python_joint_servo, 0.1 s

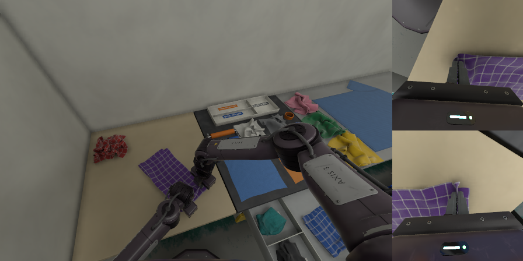R joints 72 6 -122 66 -50 -2 18, 456 -25 821, -2 5 -100, -69 -72 -2, 2. L joints -8 8 -37 97 9 -82 -15, 353 50 827, 8 1 -100, 69 72 6, 2. Torso joints 884. Base. Head 0 49. Camera 134 0 1592, 66 0 -75, 0 -100 0
right.servo_j([1.257, 0.098, -2.131, 1.146, -0.879, -0.027, 0.311])
right.gripper.move(0.002)
left.servo_j([-0.140, 0.148, -0.649, 1.687, 0.163, -1.424, -0.264])
left.gripper.move(0.002)
torso.move(0.884)
base.move(0.000, 0.000, 0.000)
head.move(0.001, 0.849)

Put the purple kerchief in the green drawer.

right.servo_j([1.257, 0.098, -2.131, 1.144, -0.879, -0.025, 0.310])
right.gripper.move(0.040)
left.servo_j([-0.140, 0.148, -0.650, 1.685, 0.163, -1.423, -0.264])
left.gripper.move(0.003)
